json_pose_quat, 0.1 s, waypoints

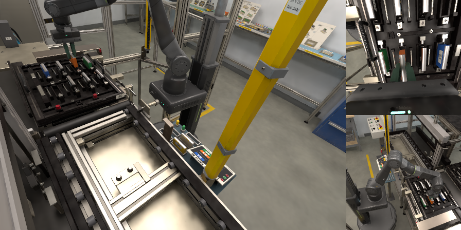R 557 -231 259, 0 0 -100, 99 11 0, 14. Base. Camera 652 712 686, -49 -56 -67, -82 56 13
{"arm": {"position": [0.557, -0.231, 0.259], "rotation": [0.000, -0.667, -0.745, 0.001], "gripper": 0.014}, "base": [0.000, 0.000, 0.000]}

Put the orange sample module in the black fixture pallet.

{"arm": {"position": [0.556, -0.230, 0.259], "rotation": [0.000, -0.668, -0.744, 0.000], "gripper": 0.000}}
